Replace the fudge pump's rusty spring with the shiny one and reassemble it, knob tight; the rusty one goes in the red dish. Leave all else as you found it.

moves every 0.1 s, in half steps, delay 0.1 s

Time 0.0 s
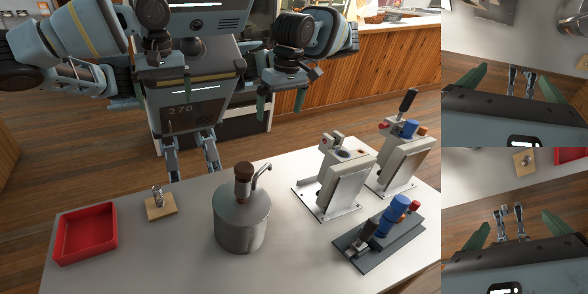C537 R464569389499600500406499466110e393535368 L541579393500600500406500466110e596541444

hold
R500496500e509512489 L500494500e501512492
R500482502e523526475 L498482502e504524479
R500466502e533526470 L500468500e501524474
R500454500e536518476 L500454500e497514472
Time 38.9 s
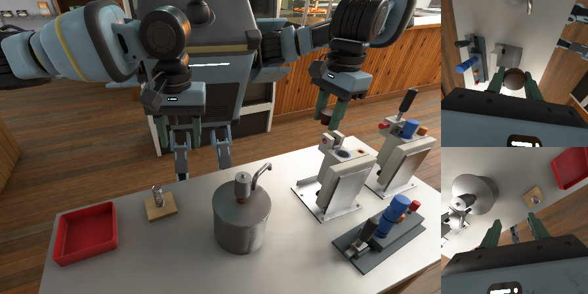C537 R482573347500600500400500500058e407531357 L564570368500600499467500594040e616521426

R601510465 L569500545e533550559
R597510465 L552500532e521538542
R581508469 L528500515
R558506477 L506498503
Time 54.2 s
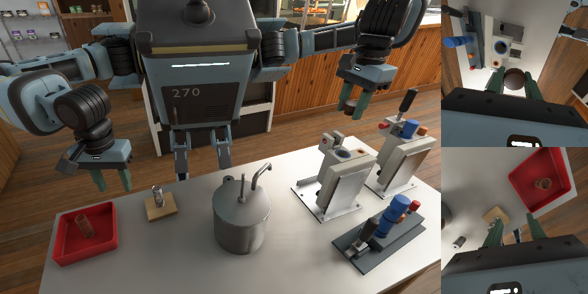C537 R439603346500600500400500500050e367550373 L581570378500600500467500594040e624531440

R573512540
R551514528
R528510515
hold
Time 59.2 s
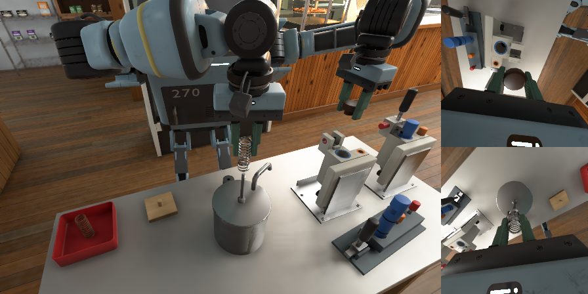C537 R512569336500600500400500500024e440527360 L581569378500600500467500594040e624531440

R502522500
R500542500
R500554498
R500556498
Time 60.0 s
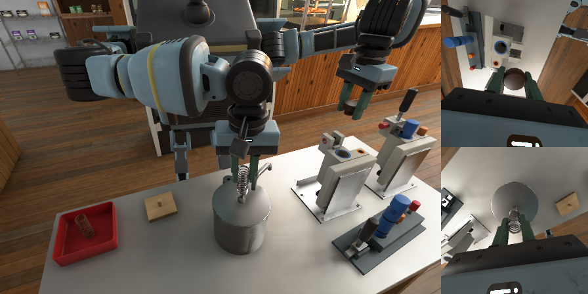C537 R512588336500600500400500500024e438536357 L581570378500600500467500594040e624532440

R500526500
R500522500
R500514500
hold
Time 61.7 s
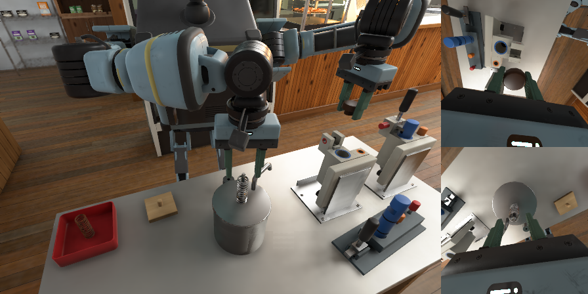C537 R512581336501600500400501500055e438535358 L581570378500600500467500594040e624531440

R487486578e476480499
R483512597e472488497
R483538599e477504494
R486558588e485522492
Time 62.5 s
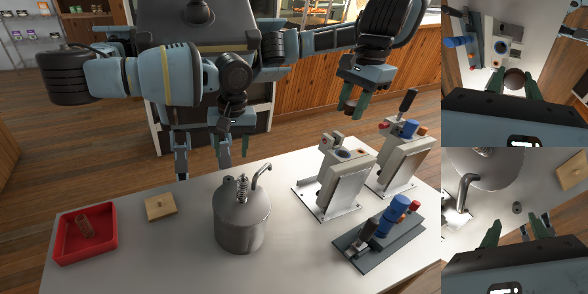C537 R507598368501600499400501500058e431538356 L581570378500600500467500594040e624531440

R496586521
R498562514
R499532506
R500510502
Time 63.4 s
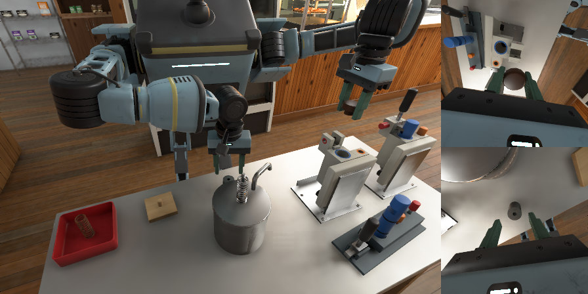C537 R506616373501600500400501500058e432549355 L581569378500600500467500594040e624531440

R500552498e504522502
R500548500e504524502
R500542502
R500524498
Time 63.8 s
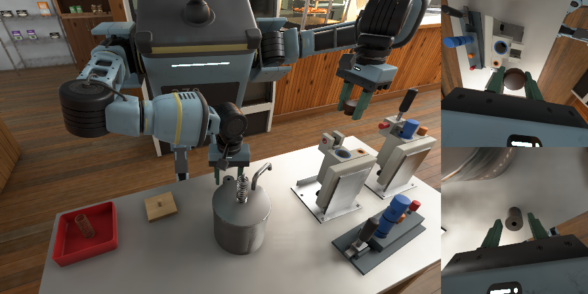C537 R506626372500600500400500500054e433554355 L581570378500600500467500594040e624531441

hold
hold
R500498500500500498471
hold
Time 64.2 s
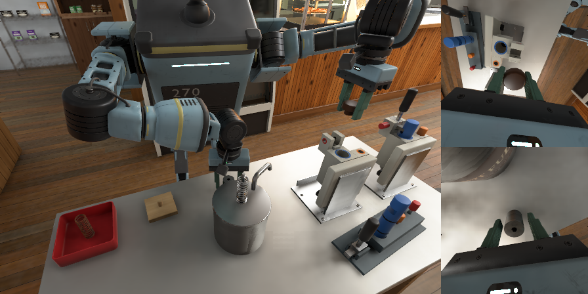C537 R506630372500600500400500500054e433556355 L581569378500600500467500594040e624531441

hold
hold
hold
hold
R502490500
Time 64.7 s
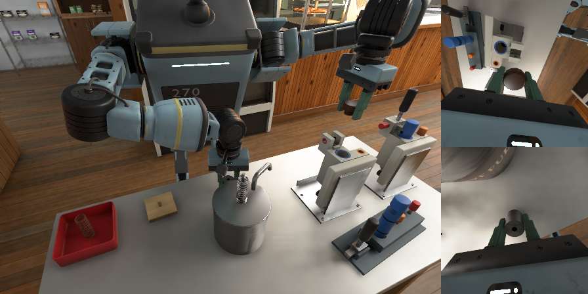C537 R506630372500600500400500500034e433556355 L581570378500600500467500594040e624531441

R502476500
R502450496
R499426492
R501410490
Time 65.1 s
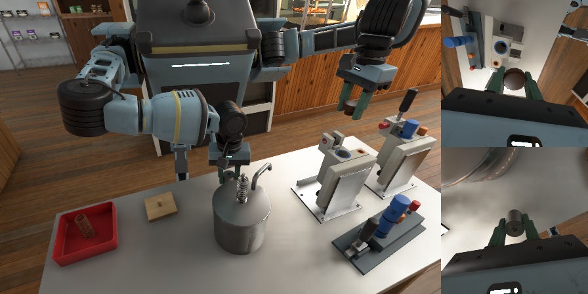C537 R506625372501600500400501500034e433553355 L581570378500600500467500594040e624531441

R501402488
R502398486
R502396486
R502398484e499442508
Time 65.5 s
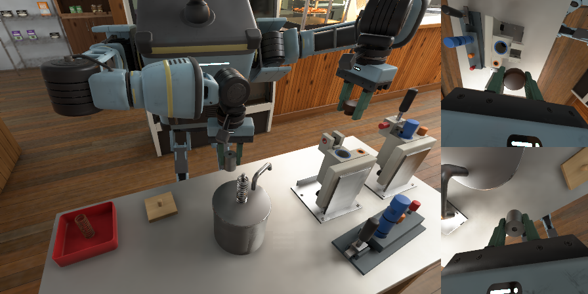C537 R507601369501600500400501500034e431542355 L581570378500600500467500594040e624531441

R504400477e501442510
R506406465
R508414449
R512438430
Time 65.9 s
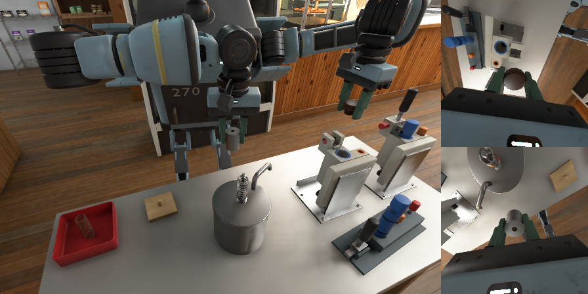C537 R508580362500600500400500500034e431531357 L581569378500600500467500594040e624531441

R515456414
R515478404
R516494406
R510514430
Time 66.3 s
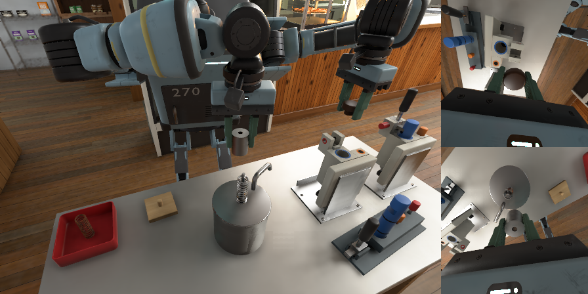C537 R511571344500600501400500500034e435528359 L581570378500600500467500594040e624531441

R507528459
R504522483
hold
R500500500
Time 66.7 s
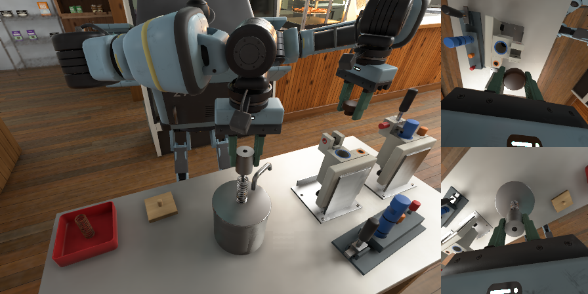C537 R512575336500600500400500500034e439531359 L581570378500600500467500594040e624531441

hold
R500504500
R500518498
R500532498
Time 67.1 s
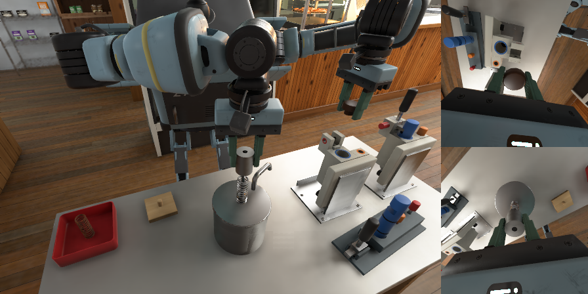C537 R512576336500600500400500500034e439531359 L581569378500600500467500594040e624531441

R500542498
R500544500
R500540500
R500532500
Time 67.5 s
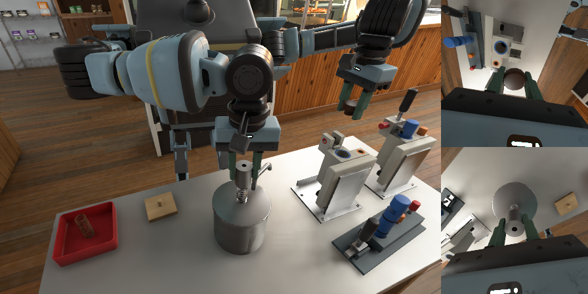C537 R512585335500600500400500500034e438535358 L581570378500600500467500594040e624531441

R500524500
R500520500
R500518500
R500516500
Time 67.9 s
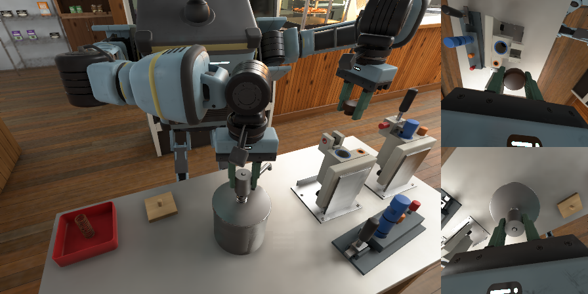C537 R512591335500600500400500500034e438539357 L581570378500600500467500594040e624531441

R500510500
hold
hold
R500502500500500500520
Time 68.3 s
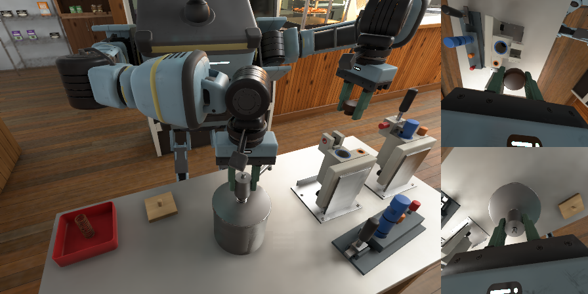C537 R512592335500600500400500500034e438540357 L581569378500600500467500594040e624531441

hold
hold
hold
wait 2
R500480500
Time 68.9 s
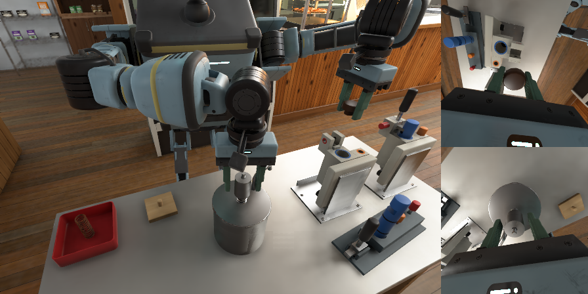C537 R512593335500600500400500500054e438540357 L581570378500600500467500594040e624531441

R500458500
R500442502
R496438502 L496500498
R481434506 L476500487
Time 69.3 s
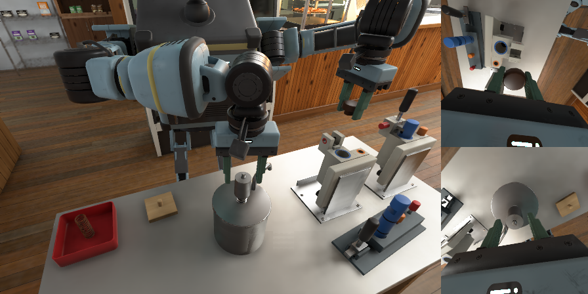C537 R512585335500600500400500500054e438536357 L581570378500600500467500594040e624531441

R459436513500500500505e462462500 L452500471
R430456524e425470496 L429502456
R407478535500500500506e399482495 L414502447
R396490538 L407502444
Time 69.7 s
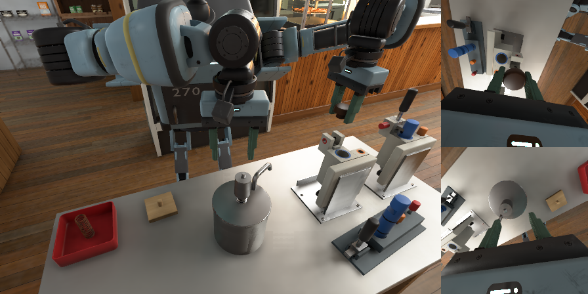C537 R504572339501600499400501500059e429529358 L572570373500600500467500594040e620527432

R396486538502500502504 L405500442
R396490540502500502500 L407502444
R398490540500500500504 L409504444e433474423
R396490540 L407504444e427476428
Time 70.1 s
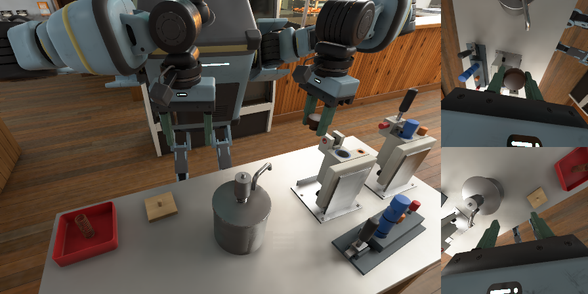C537 R481570347500600500400500500067e406528358 L551570360500600500467500594040e608520413

R396490540502500502504 L407502444
R396490540502500502500 L407502444
R396488538500500500503e403504549 L407502444
R396490538 L409504446
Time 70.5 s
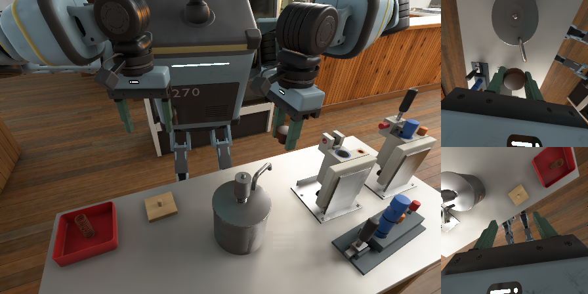C537 R461568355500600500400500500075e384529365 L533571350500600501467499594040e591517397

R400490537 L414506449
R417492531 L437522463
R440494523 L467534477
R471496511502500502500 L491526491
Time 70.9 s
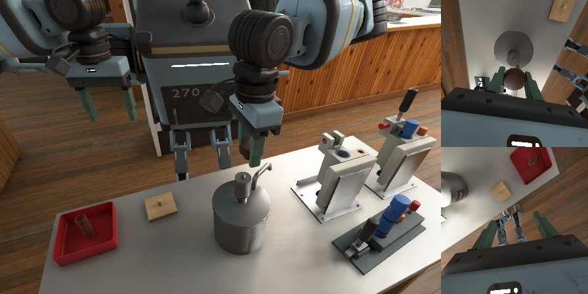C537 R440565363501600499400501500078e365532378 L514572339500600501467499595040e573518386

R492498503502500502503 L500508498
hold
L500500500
R500500500
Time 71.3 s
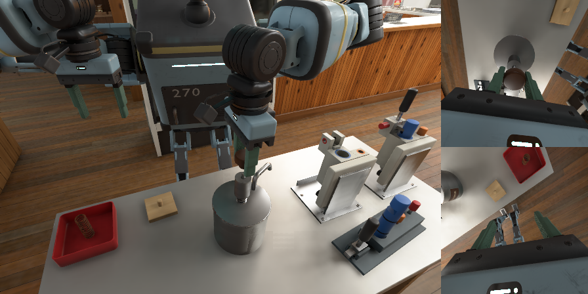C537 R434565365500600500400500500081e362533380 L511577337500600500467500594040e572520385

hold
hold
L500510498
L500520498
L502524498
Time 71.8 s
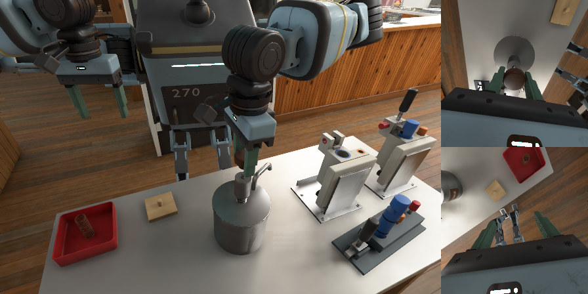C537 R434565365500600500400500500081e362533380 L511577337500600500467500594040e572520385

L502520498
L500520500
L500518502
L500512500
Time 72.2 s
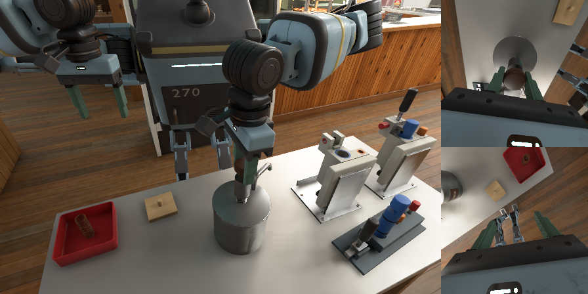C537 R434565365500600500400500500081e362533380 L511582336499600500467500594040e572522384

hold
hold
L500504498500546498500
L500504498500592498500
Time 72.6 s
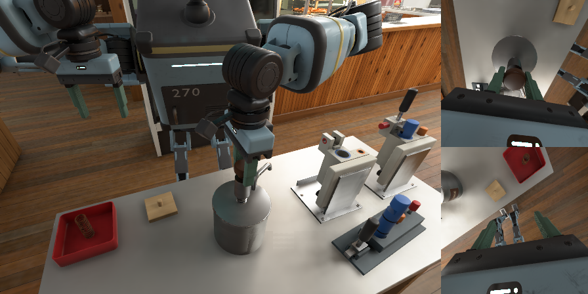C537 R434565365500600500400500500081e362533380 L511583337500600500467500594040e572523384

L500504498500610500500
L500504498500612500500e504512498
L500504498500612500500
L500504498500612500500
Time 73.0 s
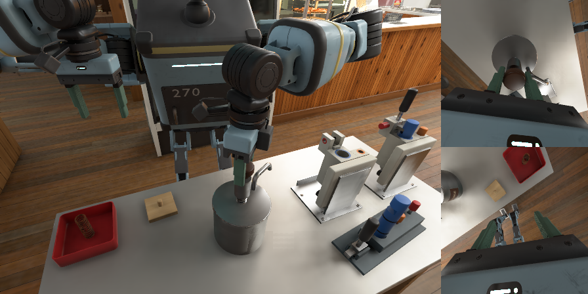C537 R434565365500600500400500500081e362533380 L511583337500600500549500587040e573526383

L500504498500612500500
L500504498500612498500
L500504498500614498500
L500504498500614498500
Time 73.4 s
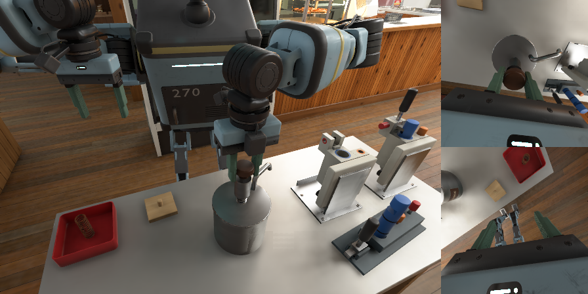C537 R434565365500600500400500500081e362533380 L511583337500600500595500532040e574529382

L498504498500612498500
L498504498500612498500
L498504498500612498500e498510496
L498504498500612498500
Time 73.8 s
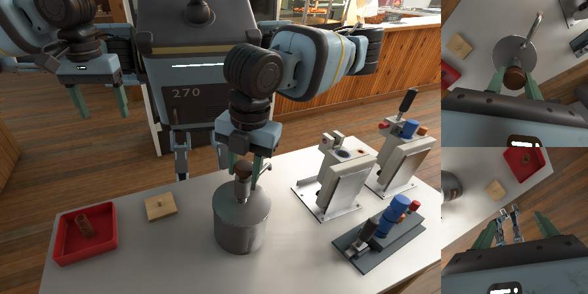C537 R434564365500600500400500500081e362533380 L512583337499600500582501443040e575533382

L498504498500612498500
L498504498500614498500
L496504498500614498500
L496504498500612498500e498506498
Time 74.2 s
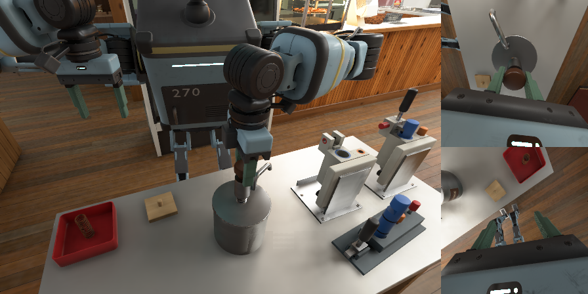C537 R434565365500600500400500500081e362533380 L512583337500600500512500401040e575535381

Re496494504 L496504498500612500500
L496504500500614500500
L496504500500614500500
L496504500500612500500
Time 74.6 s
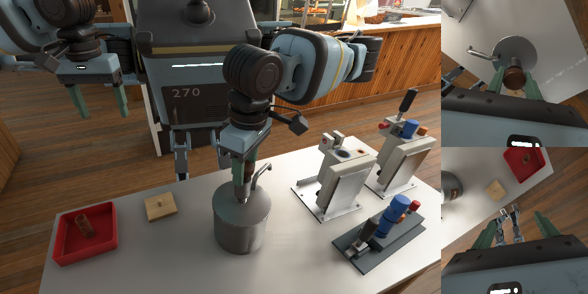C537 R434564365500600500400500500081e362532381 L512583336500600500443500418040e574536381

L496504500500612500500
L496504500500614500500
L498504500500612500500
L498504500502612500500
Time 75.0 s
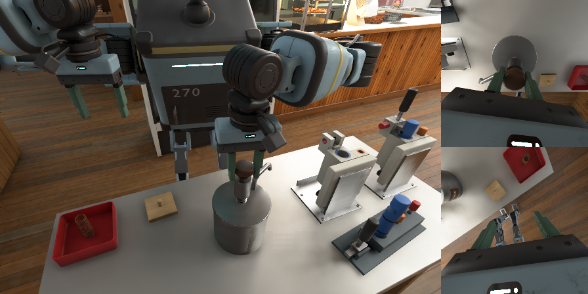C537 R434565365500600500400500500081e362532381 L512583336500600500401500487040e574539380

L498504500502614500500
L498504500500606500500e498502498
L498504500500566500500
L498504500500524500500
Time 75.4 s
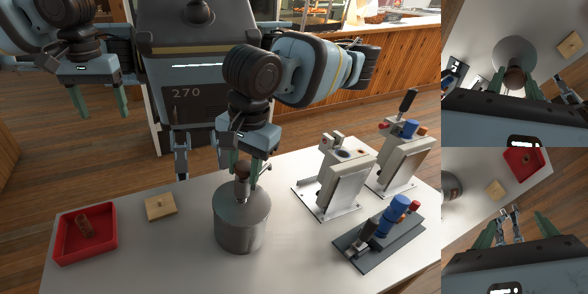C537 R434565365500600500400500500081e362532381 L511583336500600500426500568040e574540380

hold
hold
L498504500500502500510
L498504500500502500508
